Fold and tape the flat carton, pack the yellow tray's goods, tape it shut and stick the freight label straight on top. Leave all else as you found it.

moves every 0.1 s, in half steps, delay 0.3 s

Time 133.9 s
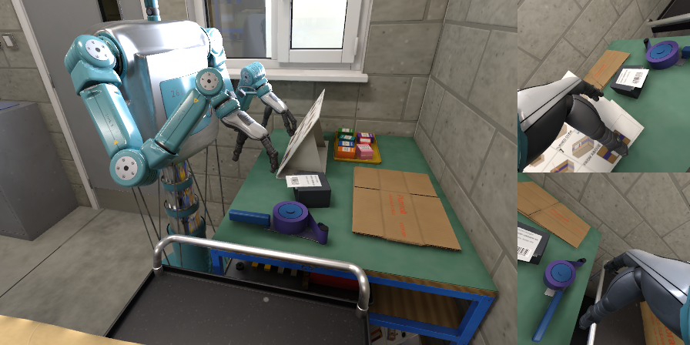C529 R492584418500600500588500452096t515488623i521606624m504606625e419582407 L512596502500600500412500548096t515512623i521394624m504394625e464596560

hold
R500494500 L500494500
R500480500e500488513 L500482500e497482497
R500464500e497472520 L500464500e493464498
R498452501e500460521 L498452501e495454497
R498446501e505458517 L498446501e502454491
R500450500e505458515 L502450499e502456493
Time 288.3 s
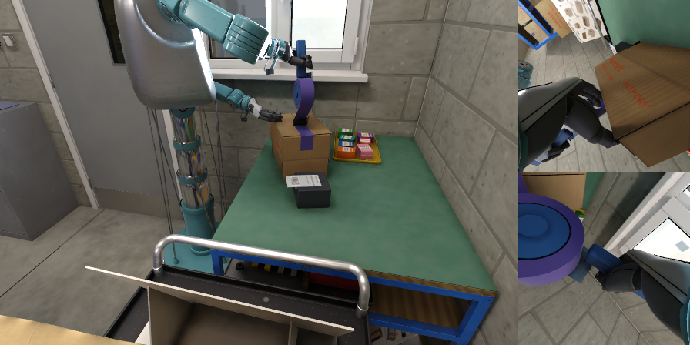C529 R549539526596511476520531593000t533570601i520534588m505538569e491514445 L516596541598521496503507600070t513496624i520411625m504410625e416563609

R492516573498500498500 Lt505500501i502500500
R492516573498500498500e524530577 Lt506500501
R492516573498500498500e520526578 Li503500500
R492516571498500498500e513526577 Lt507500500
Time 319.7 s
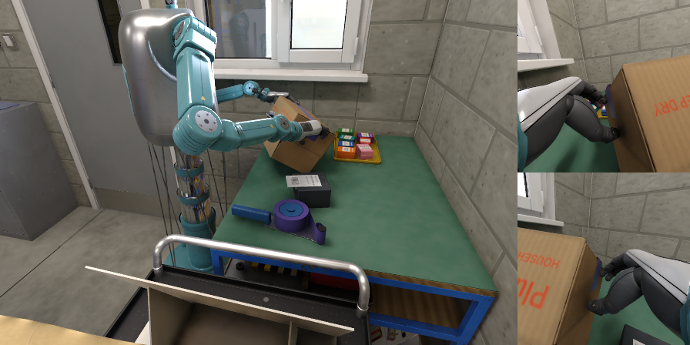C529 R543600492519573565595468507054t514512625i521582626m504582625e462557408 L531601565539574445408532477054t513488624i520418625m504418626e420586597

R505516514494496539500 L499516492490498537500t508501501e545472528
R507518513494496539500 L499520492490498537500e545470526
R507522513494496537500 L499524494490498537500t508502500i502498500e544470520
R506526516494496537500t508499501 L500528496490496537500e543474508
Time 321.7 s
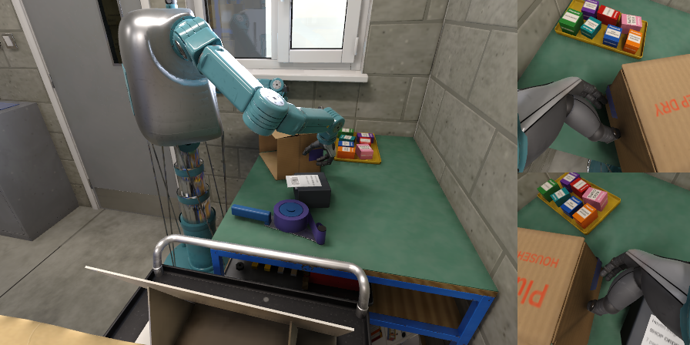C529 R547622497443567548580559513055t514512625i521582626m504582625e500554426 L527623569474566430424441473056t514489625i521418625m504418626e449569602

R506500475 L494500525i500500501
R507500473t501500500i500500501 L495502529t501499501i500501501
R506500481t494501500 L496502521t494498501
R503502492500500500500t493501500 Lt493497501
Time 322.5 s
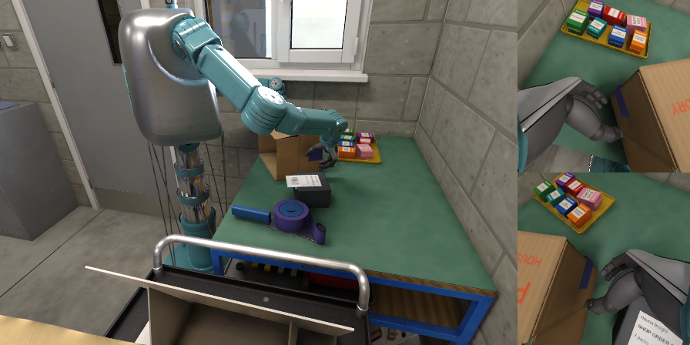C529 R548622492444567549580559513055t518512625i521582626m504582625e500553424 L526622574474566429424441472056t518489625i521418626m504418626e447569605

R506508497503502490500 L498498500503500488500
R512516495506504481500 L496498500504500479500
R515524492507506473500 L496498498505500471500
R517528488509506469500 L496500498505500465500
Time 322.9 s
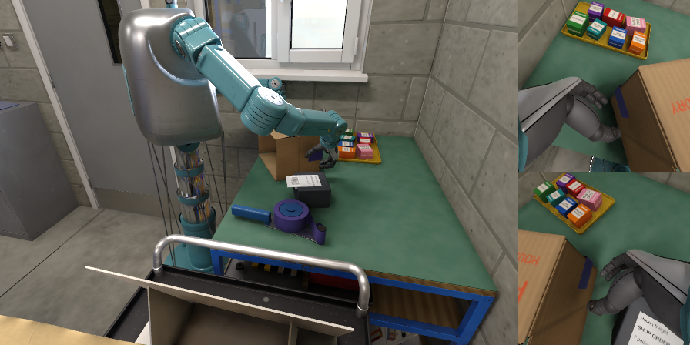C529 R548623492445567549581557513055t515512625i521582626m504582625e499553424 L526622574476567430422444472055t515488625i521418626m504418626e446570605

R515528490511506467500 L496500498504500463500
R513526493511506465500 L496500500506500463500
R512520495509506465500e479508488 L496500498506502463500
R504510500509504465500 L496500498506502463500
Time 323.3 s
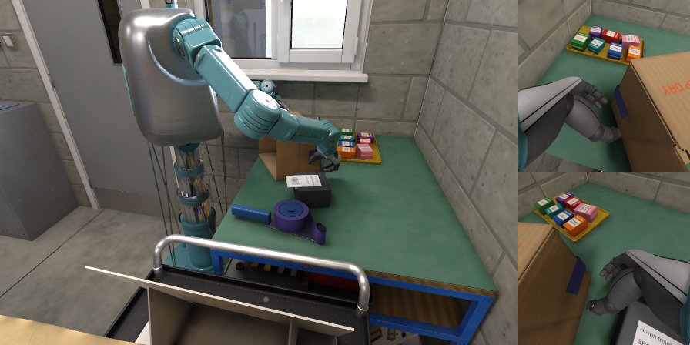C529 R552628490460573555591539513055t515512625i521582626m504582625e496554421 L526622574491573433412463470055t515488625i521418626m504418626e437575607

R497500506507504465500 L496500498506500463500
R485488514507502465500 L494500499506500463500
R478476518509500465500 L494502499506500463500
R475468515507500465500 L496502500504500463500
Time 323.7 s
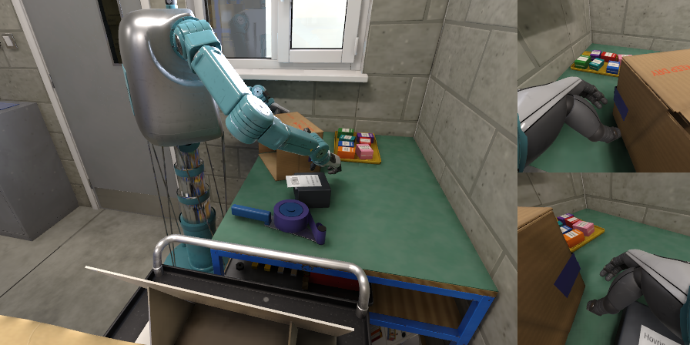C529 R554632490482577561598514511055t515512625i521582626m504582625e491556419 L526622574511576437405489470055t515488625i521418626m504418626e427581607

R477464508507502465500 L496502498504500463500
R480466500507502465500 L496502498506500463500
R483472496506502463500 L496502498506502463500
R489478491505504465500 L496502498506502463500
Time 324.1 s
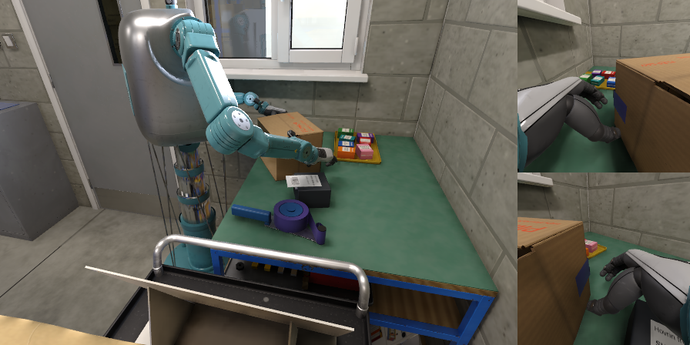C529 R551626493502576565599488511055t515512625i521582626m504582625e478562417 L526622574531573440406516470055t515488625i521418626m504418626e418584607

R493484489505504465500 L496504502506500463500
R493490489503504466500 L496504502506498463500
R493498491500504464500 L498504502504500463500
R492506497497504466500 L498502498504502461500
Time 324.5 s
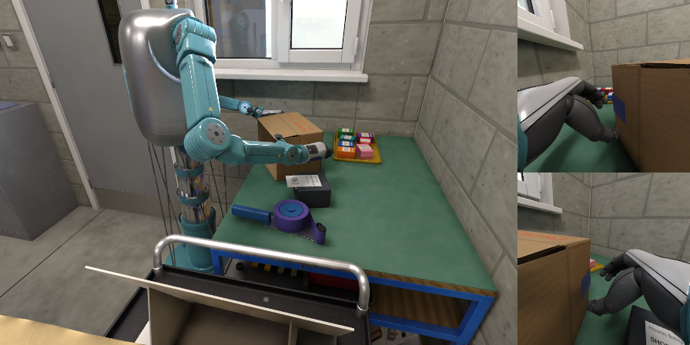C529 R549620492522570568593463508055t515512625i521582626m504582625e463569418 L526622573550565443413542473055t515488625i521418626m504418626e414582611

R492510503493504467500 L498502498506502461500
R493514507491504469500 L498502498506500463500
R493516509491504471500 L498502500505500467500
R493514509492504477500 L498502498504500476500
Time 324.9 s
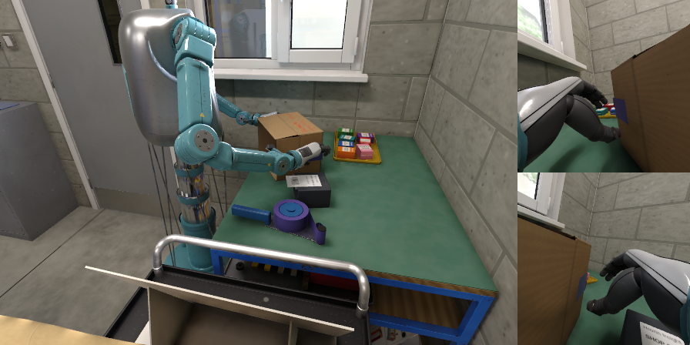C529 R548619491541563566580441506055t515512625i521582626m504582625e455573422 L526623574566552445428565475055t515488625i521418626m504418626e420578616

R495510507493504487500 L500502498502500484500
R498504502497502494500
R498502500500500498500 L500500500
R500500500
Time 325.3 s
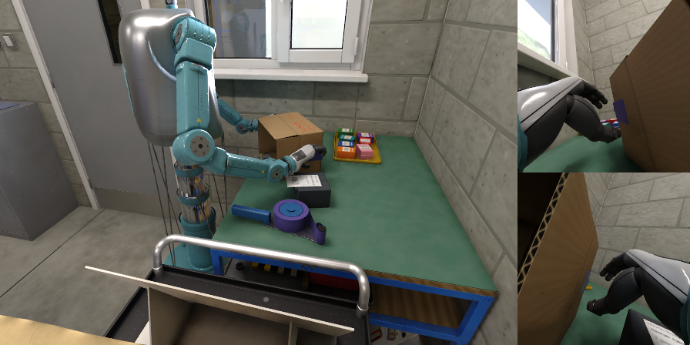C529 R547622492555558560568427508055t515512625i521582626m504582625e451579429 L525623574575539447443579478055t515488625i521418626m504418626e424580611

L500500500500500500500
hold
hold
R500500502500498500500 L498500496
R501500506 L497500490500498500500
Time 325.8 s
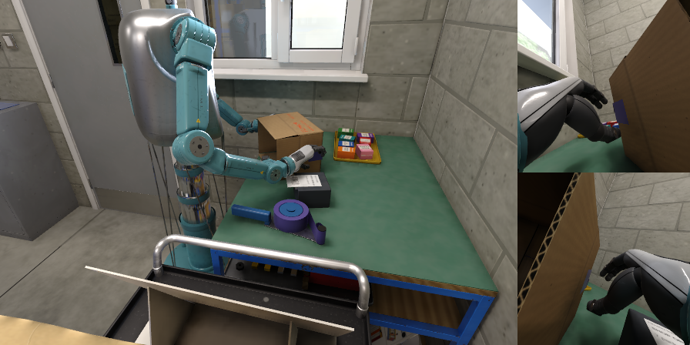C529 R547622492556557560567426508055t515512625i521582626m504582625e450580431 L525623574576537447445581478055t515488625i521418626m504418626e425580609

R499500514500498500500 L500500484
R496500521500498500500 L504500478500498500500
R494500523 L506500477
R494498523 L504500478
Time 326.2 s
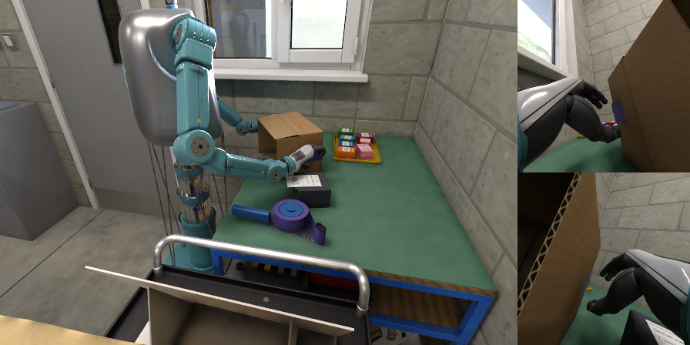C529 R547622493555557560567426509055t515512625i521582626m504582625e451579430 L525623572576537447445581478055t515488625i521418626m504418626e425581609

R496496517 L504496483
R499490508498500502500t501500500 L503490490500500502500
R501482506497498510500 L501482492497500510500
R503474508496498521500t504500500 L499476492494500519500
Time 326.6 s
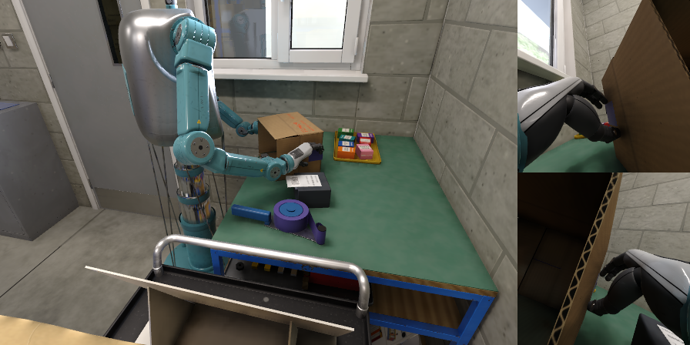C529 R546622497555557561567426510055t513511624i521582626m504582625e450581433 L526623568577537448445581477055t515488624i521418626m504418626e425582606

R503474508493498529500 L499474494491500527500t502500500
R503478508491498533500t505501500 L501478494489500533500i502500500
R505484508489496535500t506501500 L501484492490500537500t503500500
R507488507490496537500i502500499 L501486490490500537500
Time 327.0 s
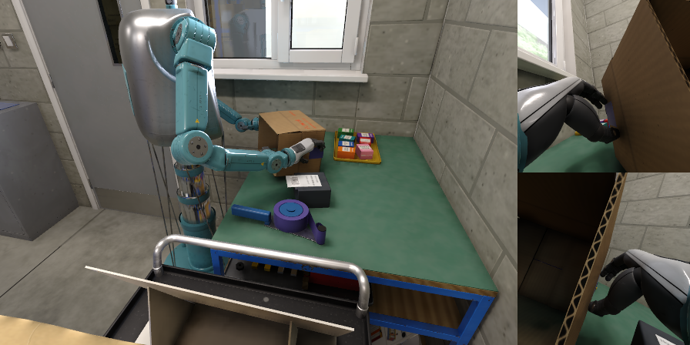C529 R546619498549564559573433512055t512511624i520582626m504582625e449580431 L526619568574543448438574474055t513488624i520418625m504418626e421582609

R505490508490498537500t506501500 L501486488488500535500
R505492508492498537500t507501500 L501490490487500533500t504501500
R505496510492498537500 L497498492488500535500i502500500
R505500512490496539500i502499501 L499504494490500537500t505501500
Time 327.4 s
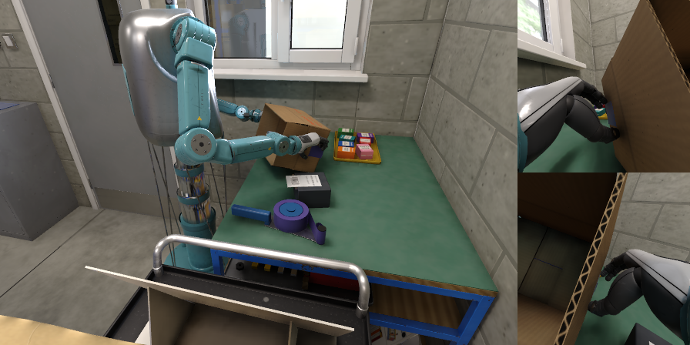C529 R547616498529579554588455518055t513512624i520582625m504582625e453577427 L526617568561557445422553468055t513488624i520418625m504418626e413584608

R505502512490496539500t508501501 L499508494488498539500i502501500e522502456
R505504512490498537500t508501501 L501508494488498537500e527496485
R505506510490498537500t509501500 L501508494488498537500t504501501e530494503
R505510510490498537500t509501500 L501510492488500537500t505501501e534492515
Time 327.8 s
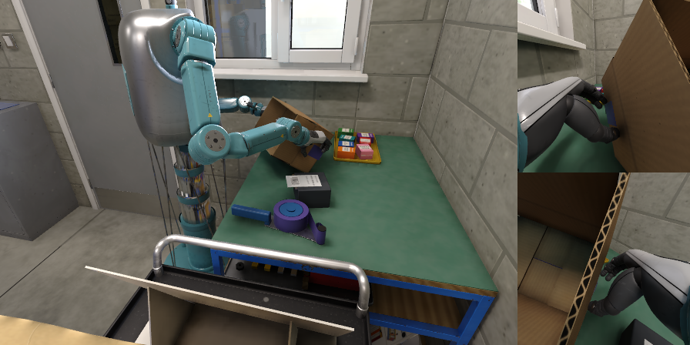C529 R547616498506588547596482522055t513512624i521582625m504582625e463575425 L525616568546566440411529464055t514488624i521417625m504418626e409590587

R505512510490498537500t509501500 L503512492488500537500e537490524
R505514512490498537500t510501500 L503514492486498536500t505502500i502502500e539488528
R505518512490498537500 L503516492486498536500e541484530
R505520512490500537500 L503520492486500538500e543482532
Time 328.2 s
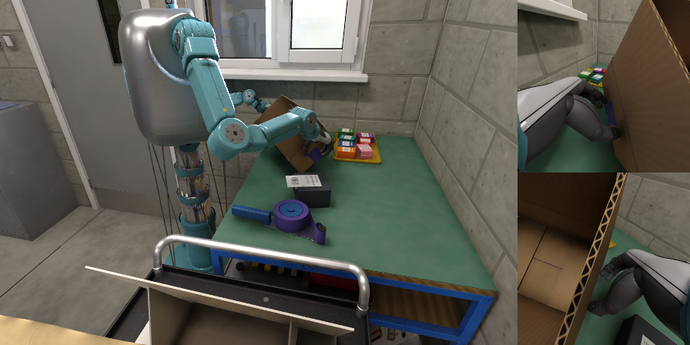C529 R548618499482590539597509524055t513511624i521582625m504582625e476572426 L524619568528571435408501461055t515488625i521418625m504418626e415589588

R505522512488500537500 L503522492486500538500e547478531
R505526512488500537500t511502501 L501524492486498536500i502501501e547476527
R505528512488498537500 L501526492486498536500e548474521
R503532512489498535500 L501530492488498535500e549476509
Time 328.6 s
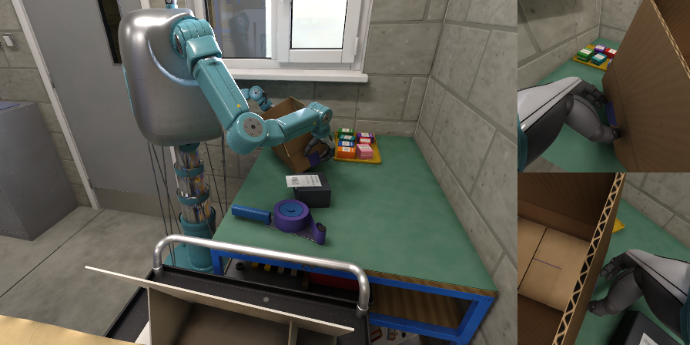C529 R549622499458585531590536523056t514511624i522582625m504582625e488571433 L524623568510569429412473461055t515488624i521418625m504418626e423586594

R503534512491500529500t511502500 L503530492489500529500
R501532512492502523500 L503528490490500521500i501502500
R499524510495502513500i500499500 L501522490493500513500
R497514508 L501514490
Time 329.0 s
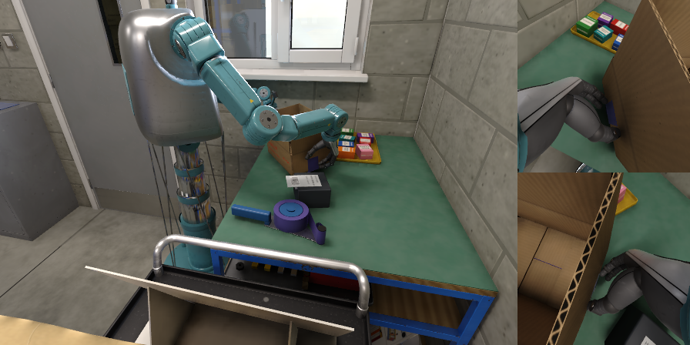C529 R549628499437574523578560521055t515512625i522582626m504582625e498570444 L523629568495564423423449463055t515488624i522418626m504418626e433581599

R497508508 Li501502500
R497504508500502500500
Rt511502499i499500500
hold
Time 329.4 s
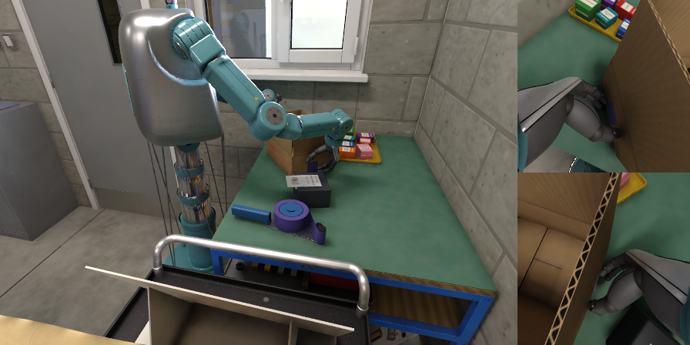C529 R550632500431570520572566519055t515512625i522582626m504582625e502569451 L523633568490560421427441464055t516488624i522418626m504418626e438579598

R499500506 L501498492t503502501i500502500
R502500496 L498498500i500502499
R507500485t511501500 L493500513
R510500475 L490500523t503501500
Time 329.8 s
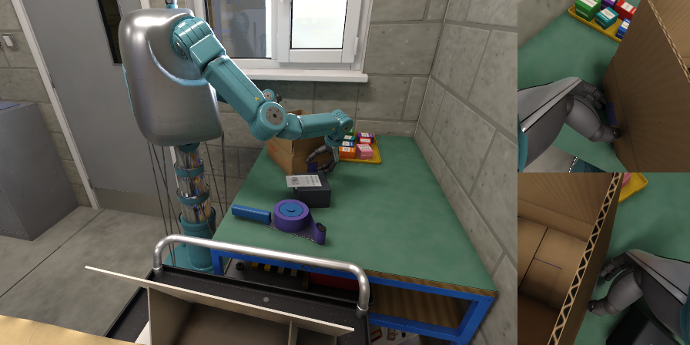C529 R549632500431569520572566519055t515512624i521582626m504582625e502569451 L523633568490561421427441464055t516488624i522418626m504418626e438579598

R511500473t501500501 L491500527t501500500i500499500
R508500481t492499501 L494500517t498499500
Rt491499500 Lt497499500
Rt493499500
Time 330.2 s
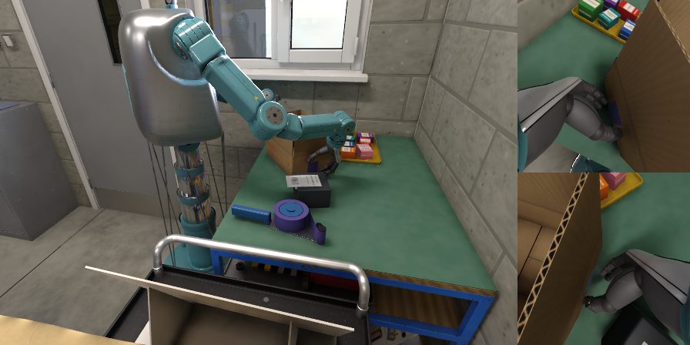C529 R551632496431569521572566518053t525513624i521582626m504582625e503569450 L522633572490560421427442465056t518490625i521420625m504418626e436579600

L500500502t498499499i500499500
hold
Rt499500500
hold
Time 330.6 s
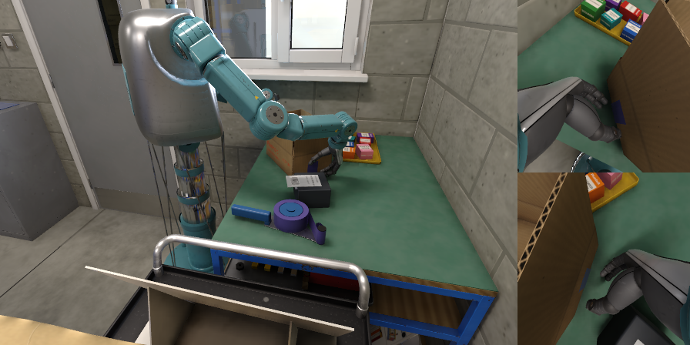C529 R552632494431569521573566518055t516512624i521582626m504582625e503568449 L521633573490560421427442465055t516489625i521419625m504418626e435579601

L500500502
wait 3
R502488500500498496500t500505500i500495500m500495500 L502488500504502500500t500495500i500505500m500505499
R504472500501496492500 L504470502508504497500
R508446497504494483500t500505500i500495500m500495500 L507446507515508492500t500495500i500505500m500505500
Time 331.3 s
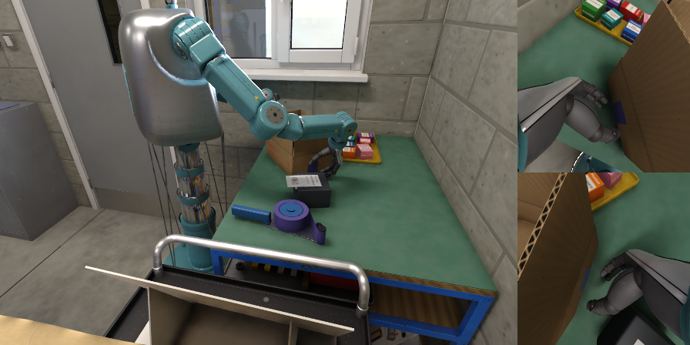C529 R552632494431569521573566518055t515512624i521582626m504582625e503568449 L521633573490560421427442465055t515488624i521418625m504418626e436579601

R512424497506490477500t500504500i500495500m500495500 L509428509523514490500t500496500i500505500m500504500
R512410497505488473500t500504500i500495500m500495500 L511414513527516489500t500496500m500504500e514476539
R512406501503488474500t500504500i500494500m500495500 L514412517527516491500i500504500m500505500e521466548
R511406505503488474500t500504500i500494500m500495500 L512416521529516491500t500496500i500504500m500504500e524464542
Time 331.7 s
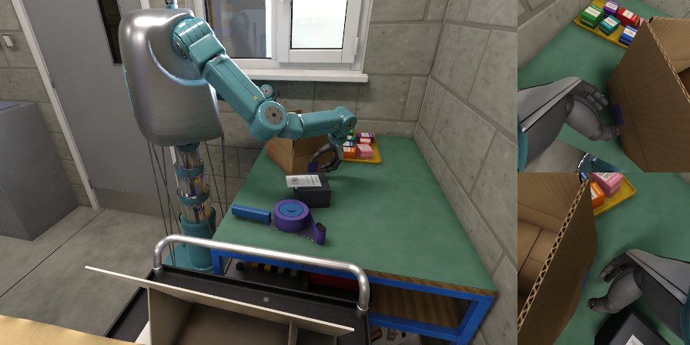C529 R553627494435574520576561521046t515516624i521577626m504577625e502568445 L522627574489565425424446464046t515484624i521423625m504423625e435578603

R507406511501486474500t500504500i500494500m500495500 L510422521529516493500t500496500i500504500m500504500
R504406518497486474500t500504500i500494500m500495500 L508426521529516493500t500496500i500504500m500504500
R501410526493486475500t500505500i500494500m500495500 L506430519529516493500t500496500i500504500m500504500
R495416533492484477500t500505500i500494500m500495500 L501436510529516493500t500496500i500504500m500504500
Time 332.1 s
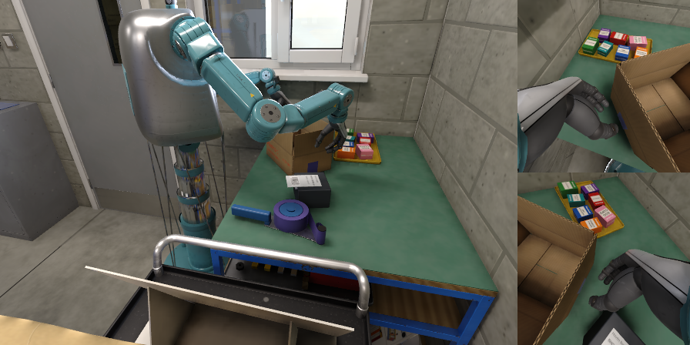C529 R556608494450585517585544529035t516521625i521570626m504571625e501563436 L525610578487580441417459463037t515480624i521428625m504428625e439572611

R489424533491484475500t500505500i500494500m500495500 L498438496529516493500t500496500i500504500m500504500
R487438527493484475500t499505500i500494500m500495500 L496440476529516491500t500496500i500504500m500504500
R482454520495482474500t499505500i500494500m500495500 L492442457529516489500t500496500i500504500m500504500
R479470514497482474500t500505500i500494500m500495500 L488448443529516487500t500496500i500504500m500504500
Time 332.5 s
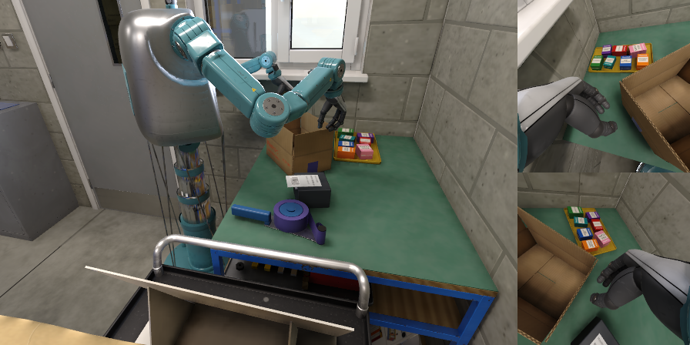C529 R556589499465593509588529537023t516526625i521563626m504565625e504559435 L526595583486591462411472465027t515475624i521433625m504433625e444566615

R477484510497482472500t500505500i500493500m500495500 L488456437527516485500t500496500i500504500m500504500e529474491
R477498510497482472500t500506500m500495500 L489468435527516485500t500496500i500504500m500504500e532468495
R477510510497482472500t500506500m500495500 L494482438527516485500t500496500i500504500m500504500e531476485
R476522517497484474500t500506500m500495500 L500502444525516485500t500496500i500504500m500505500e524492475
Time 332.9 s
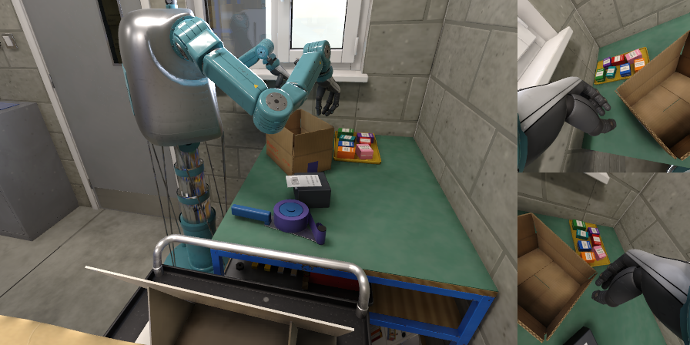C529 R554579503484599502587513547010t515532625i521556626m504559625e505556434 L524584576491598484405487471018t515471624i521438625m504438625e449562614

R476532523495484474500t500506500 L507520449525518485500t500496500i500504500m500505500
R477540528493486475500t500505499i500497499m500498499 L512540459525518485500t500496500i500504500m500505500
R479544530493486475500t501515495i499490496m500495498 L515548468523516488500t500496500i500505500m500505500
R485536526494490481500t502516493i499489495m500495497 L514542478515512490500t499495500i500505500
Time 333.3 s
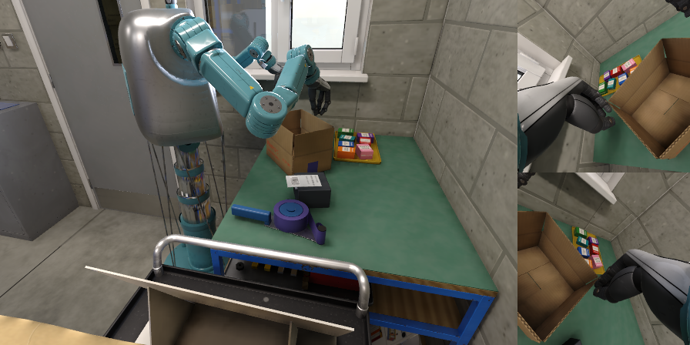C529 R549580506504600499582497558000t515538625i521551626m504553626e500558429 L523580564502600504402502481008t516466624i521443625m504443625e455557611

R490526517497494488500t501510496i500493497m500497499 L509530487509508493500t499495500i500503500
R495514509499498494500t501501499i500498499m500501500 L503516494506506495500t500498500
Rt501501499i500498499 Lt501490496i499508497m500503498
Rm499500500 Lt503478490i498516493m500507496
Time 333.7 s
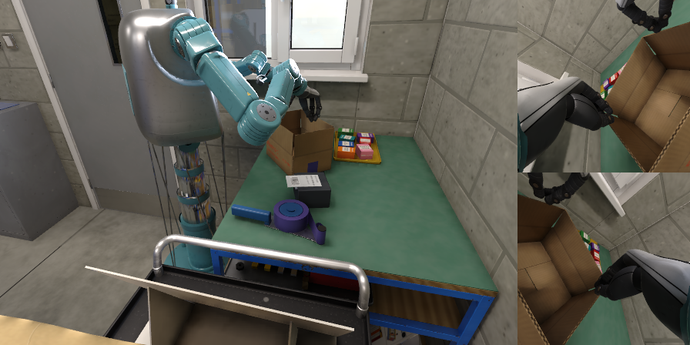C529 R546588511522597495574487566000t514542624i521550625m504549625e496563430 L526588557512597519401513494000t515461624i521448626m504449625e456559606

R500500500m500499500 Lt503474487i498518491m501508495
R500502500 L502502502t503483493i498513494m501505498
R500510500 L502510502t502493497i500506497m500501500
R500524496500502500500 L502524504500502500500t501501500i501502500m499499501
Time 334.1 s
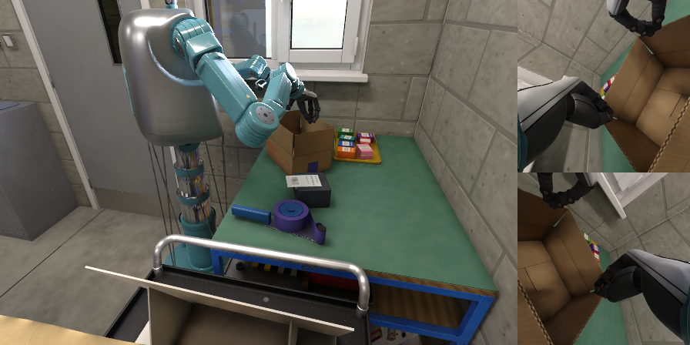C529 R545590512525597495573485566000t515541624i521551625m504550625e495564431 L527590557514597521401515497000t515457624i521450625m504451624e456560606

R503544490 L499544510i502502499
R506556481500502500500 L494558519i500502499
R513548467 L488550535t500499499i500502499e471512531
R519534450 L481534550
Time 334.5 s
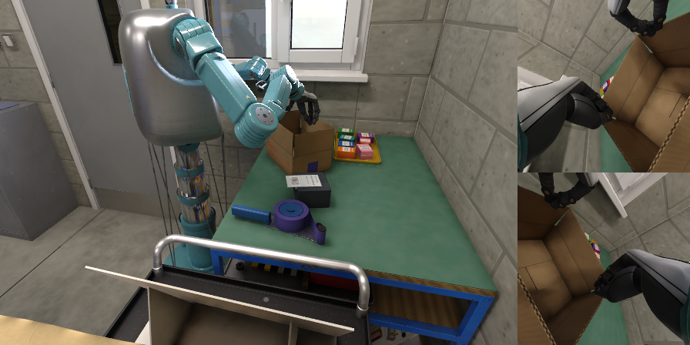C529 R545592512524597495574485566000t515541624i521551625m504549625e494565430 L527592557514597521401515497000t514457623i521449626m504451625e455561606

R524524439e489460451 L478522561
R526524435e491456453 L474526565
R526536435e488464461 L474538565500500502500
R524546441e487476473 L478546561i500498500
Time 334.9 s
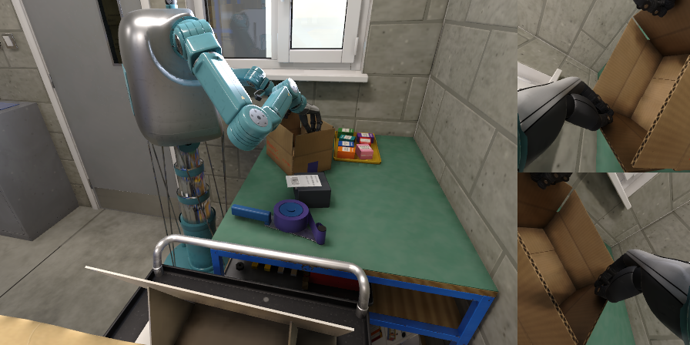C529 R548602506524597495574485565000t515541624i521551625m504549625e490563425 L525602564515597521401515498000t514460624i521452625m504451625e449563612

R521552452 L483550550t501497499
R518544464498500500500 L488546539500502502500
R511510487498494498500t501509497i499494498m500498499 L496512517498508504500t502485494i499507496m501505497
R503470508500488498500t502522491i498484493m500493496 L501472494496512504500t504472487i498517491m501509495
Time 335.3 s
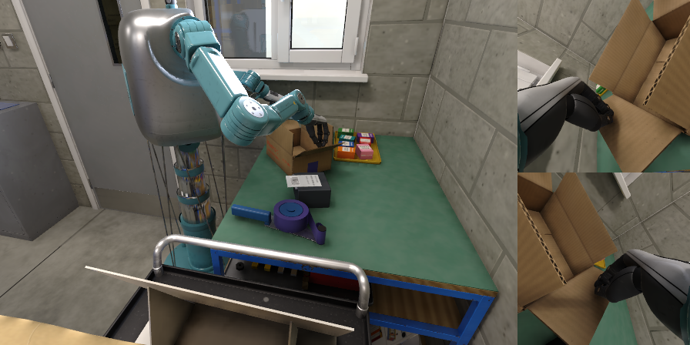C529 R553609493524597495574485565000t515541624i521551625m504550625e487556417 L520609576515597520401515498000t514460623i521452625m504451625e440564621

R497438528502484498500t505534482i497475487m501489494 L507436473495518507500t506465481i498521487m501511493
R492426543502482496500t506534481i497475486m501490494 L510424459495522507500
R488442560500478496500 L508438441493526509500t507469482i498521487m501511494e542466496
R485468572500474496500t507530482 L505466427493530511500
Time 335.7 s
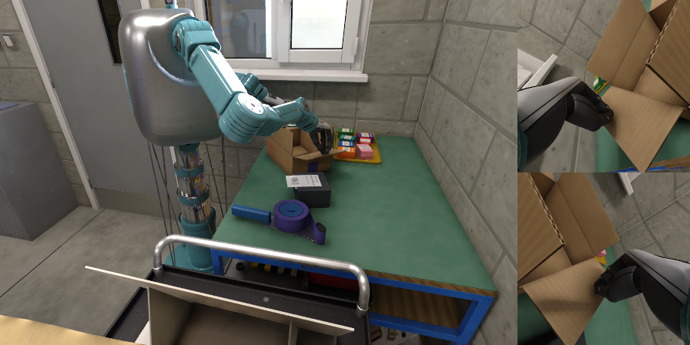C529 R555610490525597496571484569000t514543623i521550625m504549624e488553415 L519611579514597519401513503000t513458622i521453625m504452624e437563625

R486492582502470496500i497477487 L504488417491534511500t506474485i499519490m501510495
R487504586503468494500 L501500413491534511500t505481490i499514493m501508496
R485510588503468494500 L501504409491536511500t503488494i500509496m499505497
R485510588501470494500t505526484i498479488m501492495 L501504409491536511500t502496497i502505498m497503498
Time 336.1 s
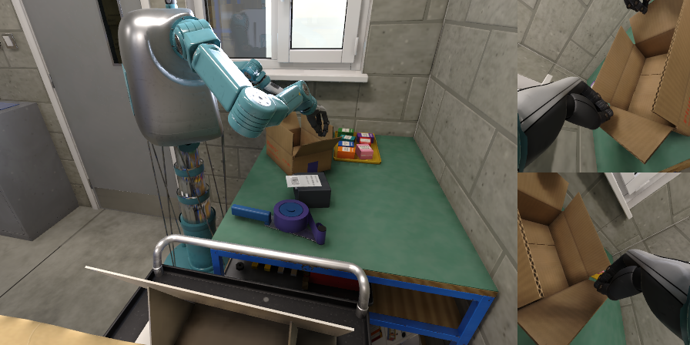C529 R553599502528596500559482579000t514547622i522549625m504548624e493552418 L520599568510599512402508521000t512453621i521452624m504451625e445557624

R491510585502474496500t504519489i498484492m500495497 L499506414491530511500t501504500i503499501m499499500
R498510583502478498500t502512493i500489495m500497498 L494508416493524509500
R511508571502486498500t501504497i501494498m500500501 L480508426494516505500t500504501m500499501
R524504560t500496500i500500501m500503502 L468510439t500502501e507510471
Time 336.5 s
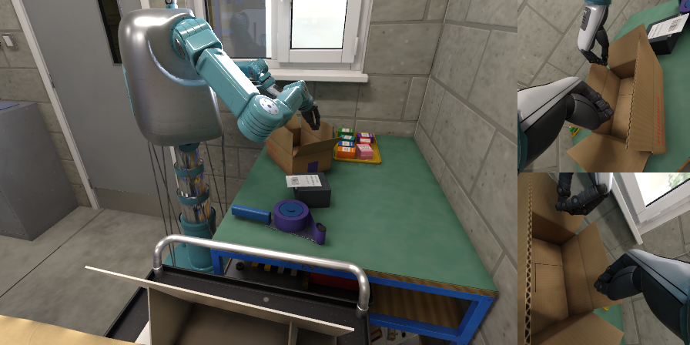C529 R550600521532595508539479590000t513548622i521550625m504548624e498559428 L520599548504600504411502545000t513454621i523451625m503450625e453556616

R541498546t499495501i498502501 L453512454t501495498i499504498m500502499
R556496535 L440514466500500500500t503481492i498513494m501507496
R563502526 L437526472t505470483i497521488m502512493
R567512523t500498500 L437540474t505471484i495521488m502513493
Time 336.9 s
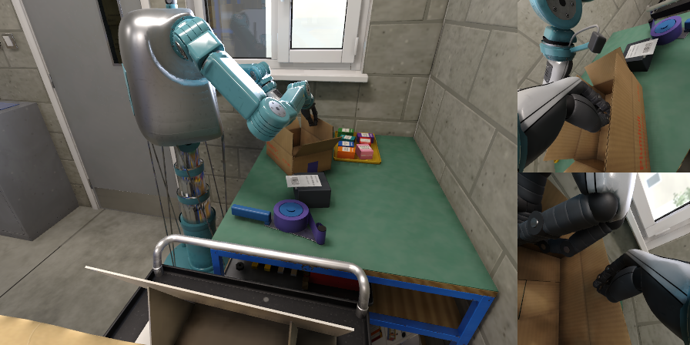C529 R552602536532594512529478593000t514546621i524550625m503549625e503564441 L516601533500600500417500555000t513458622i523449626m503449626e457557608

R563526522 L444554480t504479488i496515491m502511494
R558538518i500499500 L454564485i498516491m502510495
R549536511 L469556487t505481489i499517490m500511493
R539522504m499504502 L481536490i499514492
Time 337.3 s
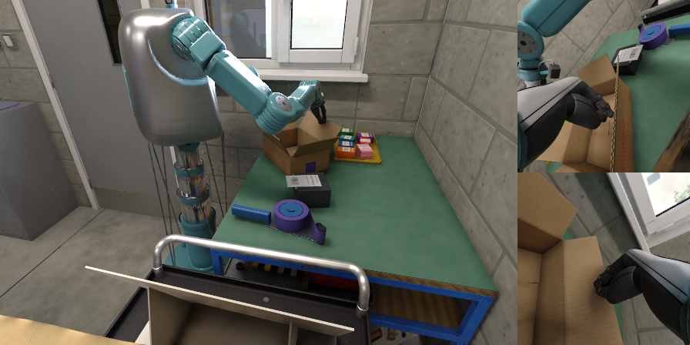C529 R564603543532594512529478593000t514543622i523551626m504546623e508563451 L505605526501600500417501555000t513446617i521456623m503452624e453563606

R516482496 L497490494
R495442490m500501500 L512448503t503486493i499510496m499508496e525474508
R485412489t501506498i499496499m501498499 L521416506t502492496i500505499m499506497
R483406492t503520491i498487494m501493496 L519406508t501499499i502501500m500503499
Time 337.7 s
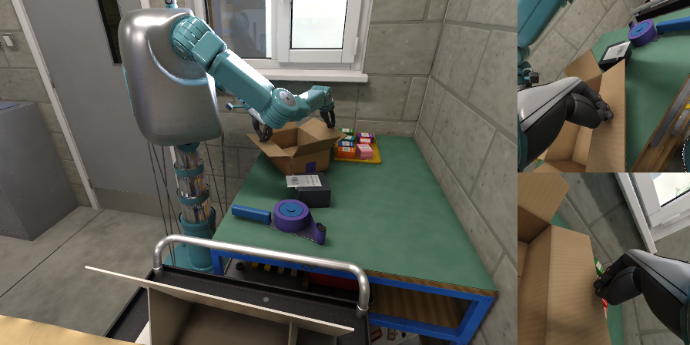C529 R573608546532594513528478593000t514541622i523550625m503550625e511562459 L498614523500600500417500555000t514445617i520458621m505451624e449568604

R485420493t505531483i497479488m502489494 L513420505t501507503i501500501m501500501
R490444497t504524487i496486492m501491495 L506444503t499511504i499496501m501498501
R496472498t502510495i498496498m501494497 L504472502i499496502m500499501
Rt501502498i501498500m501496498 Li500498501
